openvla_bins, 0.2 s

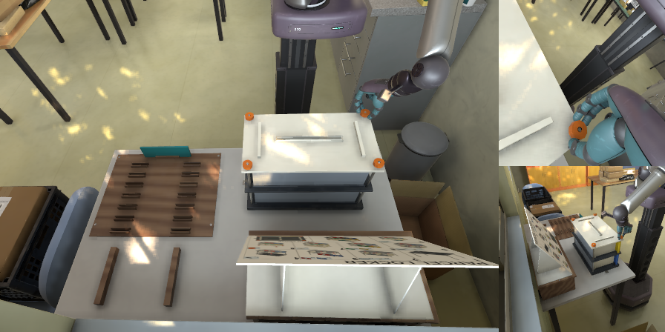R 360 -169 900, 6 58 82, -54 -67 51, 24, tips 15 25 124, 24 64 125, 6 65 125, -10 40 66, -21 39 59. Base. Camera 917, -6 -57 -82

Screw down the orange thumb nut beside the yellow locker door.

128 128 128 134 176 196 18 129 138 126 127 125 127 128 124 126 128 128 126 128 128 126 128 128 128
